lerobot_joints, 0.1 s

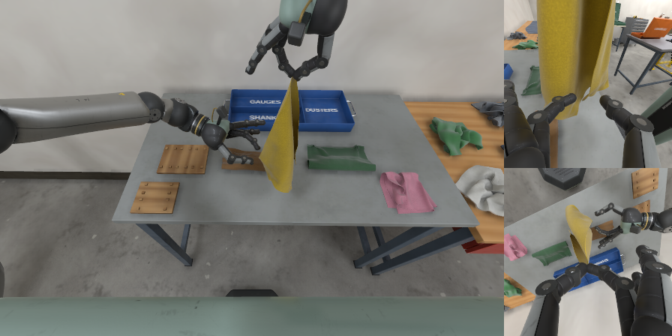R joints 149 21 -119 102 -66 43 99, 510 -78 448, 17 7 -98, 30 94 12, 0, tips 0 -9 144, 23 78 145, 0 4 144, -23 78 145. L joints 88 38 -113 87 -14 55 148, 518 1 198, -33 -88 -34, -94 34 1, 35, tips 0 27 145, 23 -103 129, 0 -26 147, -23 -102 129. Torso joints 813. Base. Head 0 54. Camera 128 1 670, 58 0 -81, 0 -100 0
{"right_j1.pos": 148.7, "right_j2.pos": 20.6, "right_j3.pos": -118.8, "right_j4.pos": 102.5, "right_j5.pos": -66.0, "right_j6.pos": 42.7, "right_j7.pos": 99.5, "right_grip.pos": 0, "right_thumb_x.pos": 0.0, "right_thumb_y.pos": -9.1, "right_thumb_z.pos": 144.0, "right_index_x.pos": 23.0, "right_index_y.pos": 78.3, "right_index_z.pos": 145.2, "right_middle_x.pos": 0.0, "right_middle_y.pos": 3.7, "right_middle_z.pos": 143.5, "right_ring_x.pos": -23.0, "right_ring_y.pos": 77.9, "right_ring_z.pos": 145.3, "left_j1.pos": 87.5, "left_j2.pos": 38.2, "left_j3.pos": -112.7, "left_j4.pos": 87.2, "left_j5.pos": -13.7, "left_j6.pos": 54.7, "left_j7.pos": 147.5, "left_grip.pos": 28, "left_thumb_x.pos": 0.0, "left_thumb_y.pos": 27.5, "left_thumb_z.pos": 145.3, "left_index_x.pos": 23.0, "left_index_y.pos": -102.6, "left_index_z.pos": 129.0, "left_middle_x.pos": 0.0, "left_middle_y.pos": -25.6, "left_middle_z.pos": 146.9, "left_ring_x.pos": -23.0, "left_ring_y.pos": -102.1, "left_ring_z.pos": 129.2, "t1.pos": 813.4, "forward.pos": 0.0, "left.pos": 0.0, "turn_left.pos": 0.0, "pan.pos": 0.0, "tilt.pos": 54.4}

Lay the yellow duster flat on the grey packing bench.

{"right_j1.pos": 148.6, "right_j2.pos": 20.6, "right_j3.pos": -118.9, "right_j4.pos": 102.4, "right_j5.pos": -66.0, "right_j6.pos": 42.7, "right_j7.pos": 99.4, "right_grip.pos": 0, "right_thumb_x.pos": 0.0, "right_thumb_y.pos": 3.5, "right_thumb_z.pos": 137.9, "right_index_x.pos": 23.0, "right_index_y.pos": 78.9, "right_index_z.pos": 144.9, "right_middle_x.pos": 0.0, "right_middle_y.pos": -11.4, "right_middle_z.pos": 135.4, "right_ring_x.pos": -23.0, "right_ring_y.pos": 77.7, "right_ring_z.pos": 145.4, "left_j1.pos": 86.7, "left_j2.pos": 37.7, "left_j3.pos": -112.2, "left_j4.pos": 88.4, "left_j5.pos": -13.6, "left_j6.pos": 52.7, "left_j7.pos": 147.6, "left_grip.pos": 28, "left_thumb_x.pos": 0.0, "left_thumb_y.pos": 27.8, "left_thumb_z.pos": 145.3, "left_index_x.pos": 23.0, "left_index_y.pos": -102.8, "left_index_z.pos": 128.7, "left_middle_x.pos": 0.0, "left_middle_y.pos": -25.6, "left_middle_z.pos": 146.8, "left_ring_x.pos": -23.0, "left_ring_y.pos": -101.5, "left_ring_z.pos": 129.8, "t1.pos": 813.4, "forward.pos": -0.1, "left.pos": -0.1, "turn_left.pos": 0.0, "pan.pos": -0.2, "tilt.pos": 54.4}
